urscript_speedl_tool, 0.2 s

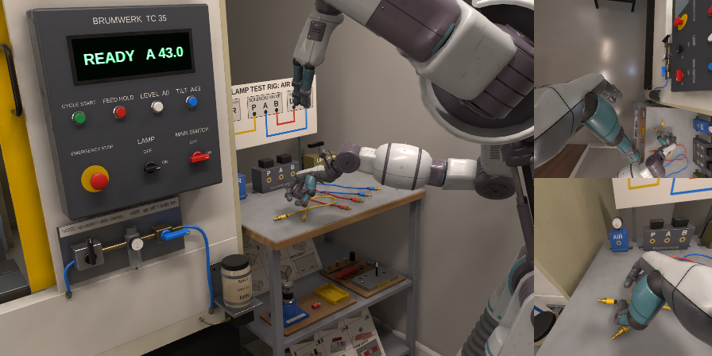R 57 598 1637, -54 80 -27, -46 0 89, 17, tips 24 32 134, 26 85 135, 9 54 93. L 97 128 1223, 6 68 73, 39 -69 60, 119, tips 21 14 152, 30 -130 154, 6 -130 154. Base. Camera 645, -2 29 96, 100 5 0

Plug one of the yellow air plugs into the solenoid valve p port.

speedl(in_tool([-0.018, -0.010, 0.028, 0.25, 0.02, -0.29]), a=5) # right
rq_move(218) # right
set_thumb([0.000, 0.000, 0.000]) # right
set_index([0.000, 0.000, 0.000]) # right
set_middle([0.000, 0.000, 0.000]) # right
speedl(in_tool([0.000, 0.000, 0.000, 0.00, 0.00, 0.00]), a=5) # left
rq_move(0) # left
set_thumb([0.000, 0.000, 0.000]) # left
set_index([0.000, 0.000, 0.000]) # left
set_middle([0.000, 0.000, 0.000]) # left
set_base([0.000, 0.000, 0.00])
